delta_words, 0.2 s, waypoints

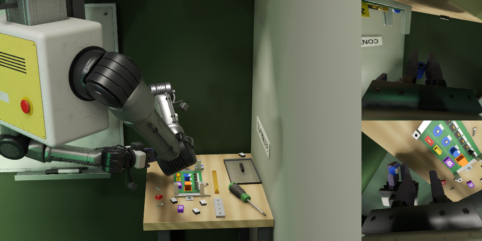R -70 738 1815, 4 100 9, 81 2 -58, 30. L -112 804 1855, 73 19 66, -67 0 74, 17. Base. Camera 884, -1 34 94, 100 2 0

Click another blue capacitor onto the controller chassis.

R left 34 up 4 away 26 tipnear 4 cw 10 tipleft 6 L left 7 up 3 near 7 tipaway 6 cw 1 tipright 3 close 6 B500500500
